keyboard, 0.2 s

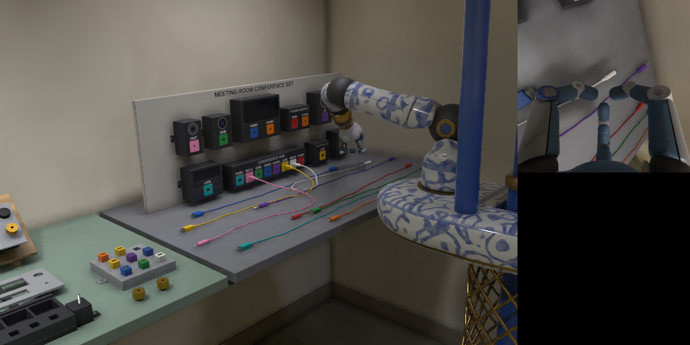R 373 459 1955, 39 80 45, 92 -30 -27, 19, tips 0 -18 132, 15 9 132, -15 9 132. Base. Camera 526, -1 26 97, 100 5 0

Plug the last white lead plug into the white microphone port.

> d14 f15 w9 e5
